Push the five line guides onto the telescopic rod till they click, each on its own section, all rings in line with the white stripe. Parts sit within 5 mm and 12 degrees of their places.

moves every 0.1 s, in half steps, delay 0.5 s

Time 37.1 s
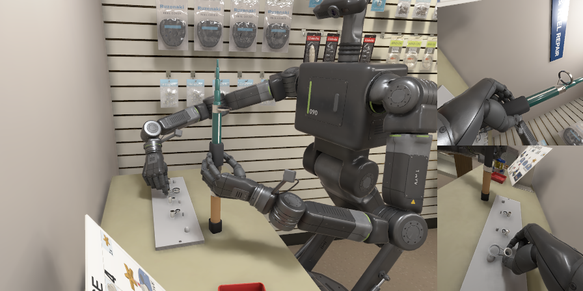C518 R458614465528596500499500400006t515531624i516561625m507544568r491540561l479539555e501551534 L501565416460460582590501544028t515478625i521435626m504435626r488435622l473438609e618603396

R490388481500524500500
R496386479501526498500
R499386476501528498500t502511497r500502499l500501500
R504390476500528500500e500444511
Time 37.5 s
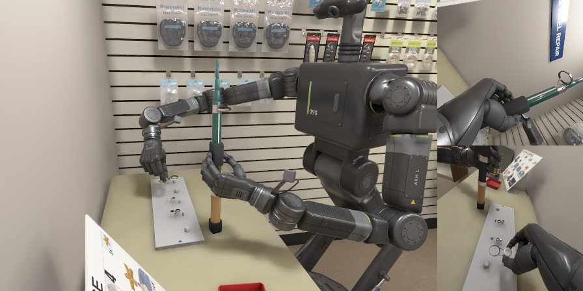C518 R456596463528596497490500400006t515531624i516561625m507544565r491540558l479540553e500541539 L501565416460460582590501544028t515478625i521435626m504435626r488435622l473438609e618603395

R507388473498530499500e501440509
R512388470498530499500
R519392469501530498500
R525394465501532498500
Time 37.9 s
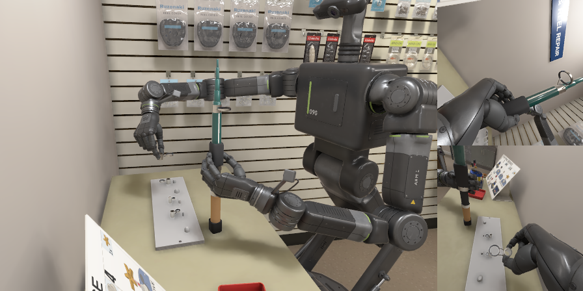C518 R454576460528596493474500403007t515531624i516561625m507545563r490541557l478541551e499534542 L501565416460460582590501544028t515478625i521435626m504435626r488435622l473438609e618603395

R530394463500534500500
R537400461500534500500e506436485
R543402459500534500500
R550406456499534497500
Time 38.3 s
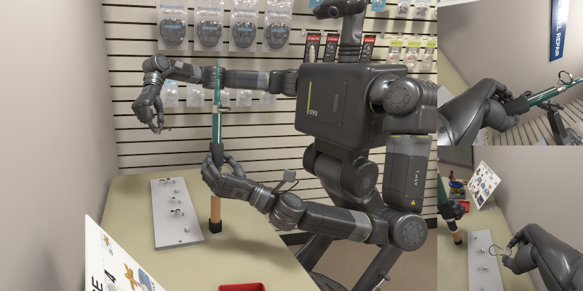C518 R455553454526596486454499411007t516531624i516561625m507545563r490543556l478542551e499522543 L501565416460460582590501544028t515478625i521435626m504435626r488435622l473438609e618603395

R558410453499534497500
R563418452500536500500
R567424452500536500500
R574430450501534498500e524428452
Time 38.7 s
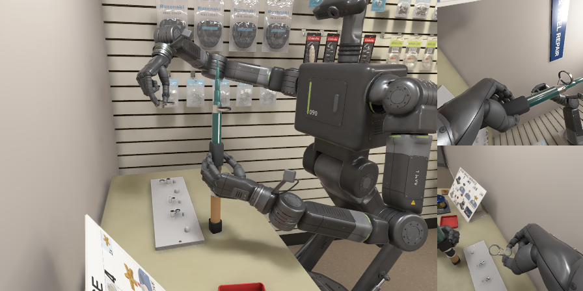C518 R461531446522596481434500425007t516531624i516561625m507545563r490543556l478542551e499510540 L501565416460460582590501544028t515478625i521435626m504435626r488435622l473438609e618603395

R582434447499534497500e531424446
R587440447498534499500
R586452449500532500500
R576466456500528500500
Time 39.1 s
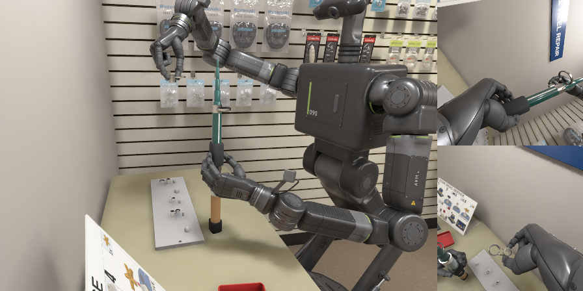C518 R472512436517595475417500444007t516531624i516561625m507545563r490543556l478542551e502496534 L501565416460460582590501544028t515478625i521435626m504435626r488435622l473438609e618603395

R560484464501522498500
R534500481501512498500 Lt499478495m500506498l501501500
R513508495
R501506503498500499500
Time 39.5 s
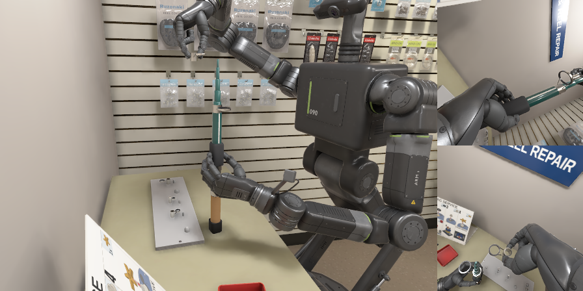C518 R488499426511595471406501466007t516531624i516561625m507545563r490543556l478542551e508481522 L501565416460460582590501544028t515478625i521435626m504435626r488435622l473438609e618603395

hold
hold
hold
hold
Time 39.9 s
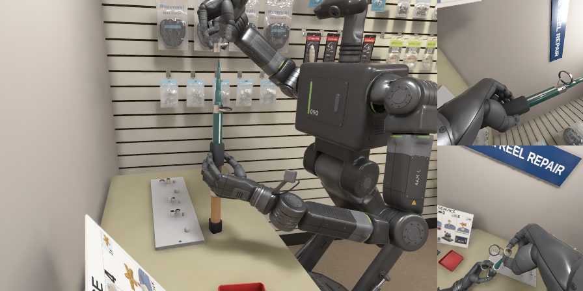C518 R501495418507595470402501481007t516531624i516561625m507545563r490543556l478542551e513474512 L502565416460459582590501544028t515478625i521435626m504435626r488435622l473438609e618603395

hold
hold
R499500502
hold
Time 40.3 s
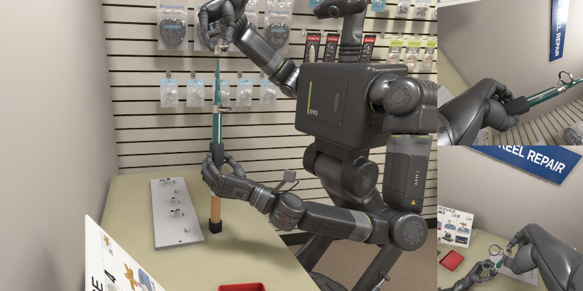C518 R501496418507595470402501481007t516531624i516561625m507545563r490543556l478542551e513474512 L501565416460460582590501544028t515478625i522435626m504435626r488435622l474439609e618603395

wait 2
R503504503501502503500t503519494i503481493m500500501r500500501
R505512504501504503500t505531487i506470486l501499501
R505518504t505535484i506466482
R503526503502502501500t505535483i507466482
R499536502t504535483m500500499r500500499l500501499e494508504
R500548500e491512507
R500552500r500501499e487516505
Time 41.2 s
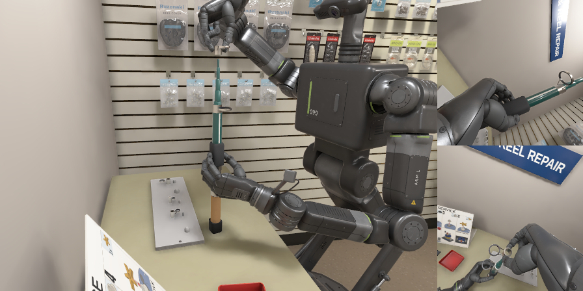C518 R501496418506595470402501482006t516532624i516561625m507545563r490543556l478542551e513474513 L502565416460460582590501544028t515478625i522435626m504435626r488435622l474439609e618603395

R500552500e485520505
R499552502e485522505
R502550501e488518504
R502542501
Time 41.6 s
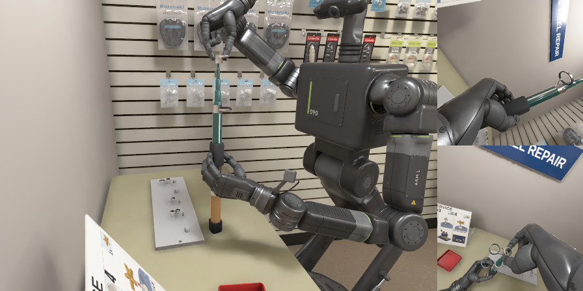C518 R502502419505596471401500483005t517533624i516561625m507545563r490543557l479541552e512475513 L502565416460460582590501544028t515478625i522435626m504435626r488435622l474439609e618603395

R502532501
R500524500
R500520500
R501512503
